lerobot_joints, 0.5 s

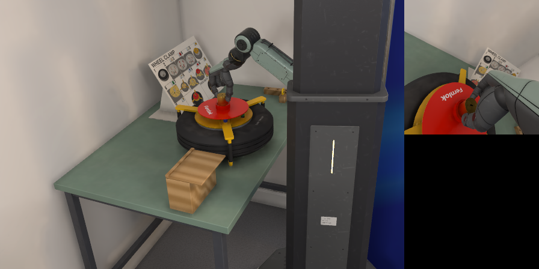R joints -69 -8 130 -9 -87 12, 241 384 951, 1 0 -100, 58 81 0, 23, tips 19 27 149, 20 84 150, 8 54 75, -14 51 67. Torso joints 723. Base. Camera -1329 93 1647, 86 21 -47, 19 -98 -8
{"j1.pos": -69.4, "j2.pos": -7.6, "j3.pos": 130.2, "j4.pos": -9.4, "j5.pos": -86.5, "j6.pos": 12.4, "grip.pos": 20, "thumb_x.pos": 19.5, "thumb_y.pos": 27.2, "thumb_z.pos": 149.0, "index_x.pos": 19.8, "index_y.pos": 83.9, "index_z.pos": 150.1, "middle_x.pos": 8.1, "middle_y.pos": 54.5, "middle_z.pos": 75.5, "ring_x.pos": -13.7, "ring_y.pos": 51.4, "ring_z.pos": 67.1, "t1.pos": 722.9, "forward.pos": 0.0, "left.pos": 0.0, "turn_left.pos": 0.0}

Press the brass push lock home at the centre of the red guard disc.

{"j1.pos": -69.2, "j2.pos": -5.4, "j3.pos": 133.6, "j4.pos": -9.3, "j5.pos": -92.0, "j6.pos": 11.3, "grip.pos": 28, "thumb_x.pos": 19.4, "thumb_y.pos": 22.2, "thumb_z.pos": 148.5, "index_x.pos": 19.3, "index_y.pos": 88.4, "index_z.pos": 150.2, "middle_x.pos": 8.1, "middle_y.pos": 53.2, "middle_z.pos": 86.1, "ring_x.pos": -13.7, "ring_y.pos": 48.5, "ring_z.pos": 77.7, "t1.pos": 723.2, "forward.pos": 0.1, "left.pos": 0.0, "turn_left.pos": 0.0}
